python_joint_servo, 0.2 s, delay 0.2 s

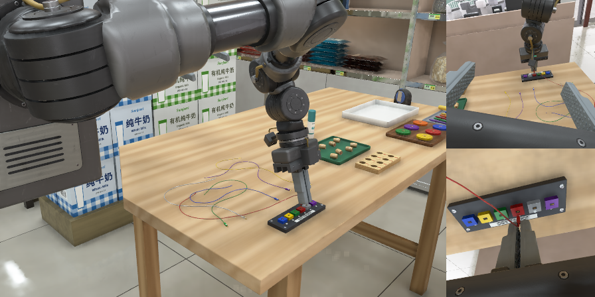R joints 100 5 -131 79 -69 11 -111, 579 -199 47, 2 -30 -95, 100 6 0, 3. L joints 79 46 -79 77 -30 56 -139, 620 179 279, 0 -99 -16, -94 6 -34, 110. Torso joints 697. Camera -103 -704 479, 62 70 -36, 75 -66 0
right.servo_j([1.740, 0.085, -2.291, 1.376, -1.198, 0.190, -1.945])
right.gripper.move(0.003)
left.servo_j([1.373, 0.810, -1.387, 1.348, -0.516, 0.970, -2.429])
left.gripper.move(0.110)
torso.move(0.697)

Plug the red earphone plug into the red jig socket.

right.servo_j([1.735, 0.082, -2.293, 1.369, -1.196, 0.189, -1.946])
right.gripper.move(0.000)
